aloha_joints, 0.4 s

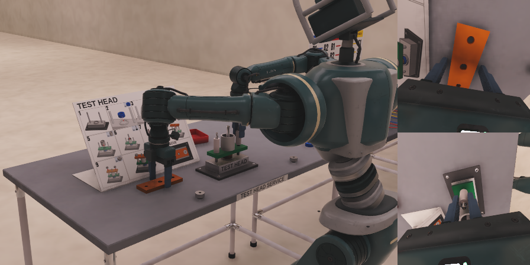R joints 97 22 -99 95 -84 83 -18, 455 -49 121, 0 0 -100, -100 0 0, 19. L joints 93 46 -114 88 93 -69 -49, 502 272 17, 0 0 -100, -100 0 0, 70. Torso joints 376. Base. Camera -645 1149 628, 71 -64 -30, -67 -74 0
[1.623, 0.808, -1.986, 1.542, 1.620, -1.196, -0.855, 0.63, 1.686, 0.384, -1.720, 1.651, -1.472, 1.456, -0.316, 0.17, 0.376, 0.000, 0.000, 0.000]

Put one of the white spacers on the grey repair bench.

[1.703, 0.821, -1.941, 1.599, 1.654, -1.295, -0.821, 0.32, 1.779, 0.386, -1.660, 1.636, -1.380, 1.547, -0.330, 0.00, 0.376, 0.000, 0.000, 0.000]
